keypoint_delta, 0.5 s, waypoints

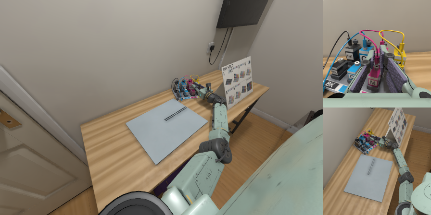R 263 434 761, -43 0 90, 90 -3 43, 11. Base. Head -32 41. Camera 527, 0 66 75, 100 0 0

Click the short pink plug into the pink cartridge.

R500504500504500502496500498 B500500500 E501500
